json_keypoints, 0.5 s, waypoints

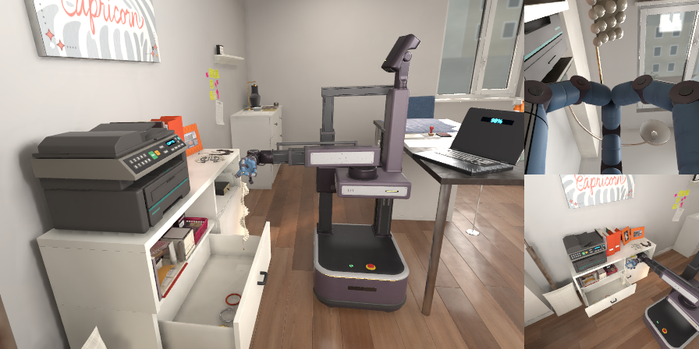R 341 -565 495, 100 -1 -3, 2 82 57, 3, tips 0 -9 133, 8 4 133, -9 5 133. Camera 1621 -246 920, -93 -17 -31, -16 99 -4
{"arm": {"points": [221.4, -563.9, 498.7, 341.1, -574.0, 488.8, 341.6, -555.4, 501.7], "thumb": [0.0, -9.3, 132.7], "index": [7.8, 4.2, 132.8], "middle": [-8.6, 4.7, 133.2]}}

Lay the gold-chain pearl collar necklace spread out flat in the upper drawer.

{"arm": {"points": [221.3, -564.0, 440.4, 341.1, -573.0, 431.2, 341.5, -556.6, 442.6], "thumb": [0.0, -4.2, 129.3], "index": [0.6, 0.4, 127.6], "middle": [0.3, -0.3, 126.3]}}
